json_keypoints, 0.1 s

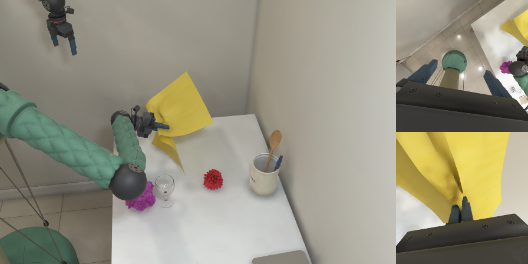R 654 -501 239, 71 -57 -40, 31 -26 92, 4. L 541 -43 538, 0 0 -100, 0 -100 0, 110. Camera -340 -1418 1446, 59 44 -67, 60 -80 1
{"right": {"points": [568.2, -431.9, 286.8, 650.2, -497.5, 227.7, 657.6, -503.6, 249.5]}, "left": {"points": [541.6, -43.7, 657.7, 541.4, -108.5, 537.6, 541.3, 21.5, 537.8]}}

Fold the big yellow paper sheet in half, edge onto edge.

{"right": {"points": [550.0, -418.8, 264.9, 638.0, -490.7, 224.1, 642.7, -494.7, 249.6]}, "left": {"points": [541.9, -45.1, 656.5, 541.7, -109.8, 536.3, 541.6, 20.2, 536.6]}}
